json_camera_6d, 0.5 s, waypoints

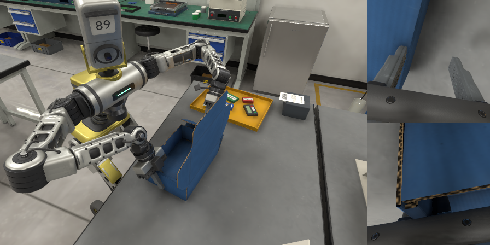R -75 216 802, 39 84 38, 52 -54 66, 10. L 99 -1 994, -29 95 15, 34 -5 94, 60. Base. Camera 702, 1 -77 -64
{"right": {"position": [-0.075, 0.216, 0.802], "rotation": [-0.761, 0.062, 0.645, 0.519, -0.539, 0.663], "gripper": 0.010}, "left": {"position": [0.099, -0.001, 0.994], "rotation": [-0.896, -0.320, 0.308, 0.341, -0.050, 0.939], "gripper": 0.060}, "base": [0.000, 0.000, 0.000]}

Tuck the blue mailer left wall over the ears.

{"right": {"position": [-0.074, 0.222, 0.806], "rotation": [-0.755, 0.070, 0.652, 0.523, -0.535, 0.663], "gripper": 0.009}, "left": {"position": [0.059, 0.039, 0.921], "rotation": [-0.894, -0.309, 0.324, 0.397, -0.211, 0.893], "gripper": 0.060}, "base": [0.000, 0.000, 0.000]}
